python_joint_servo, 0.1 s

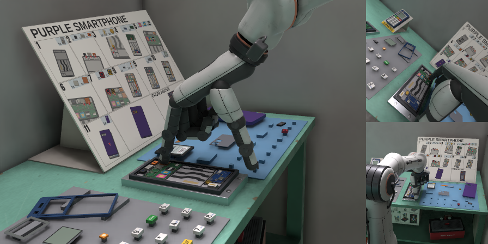R joints 4 -1 113 1 40 -30, 603 4 800, -4 -2 -100, 99 14 -4, 99, tips 21 -14 176, 21 149 176, 9 62 105, -14 57 94, -31 56 85. Torso joints 238. Base. Camera 281 654 1098, 47 -83 -30, -88 -47 -5
arm.servo_j([0.074, -0.024, 1.976, 0.014, 0.703, -0.528])
arm.gripper.move(0.099)
arm.move_thumb(0.021, -0.014, 0.176)
arm.move_index(0.021, 0.149, 0.176)
arm.move_middle(0.009, 0.062, 0.105)
arm.move_ring(-0.014, 0.057, 0.094)
arm.move_little(-0.031, 0.056, 0.085)
torso.move(0.238)
base.move(0.000, 0.000, 0.000)

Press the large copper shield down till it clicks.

arm.servo_j([0.082, -0.001, 1.906, -0.060, 0.834, -0.536])
arm.gripper.move(0.080)
arm.move_thumb(0.021, 0.002, 0.177)
arm.move_index(0.021, 0.137, 0.178)
arm.move_ring(-0.014, 0.057, 0.093)
arm.move_little(-0.030, 0.056, 0.085)
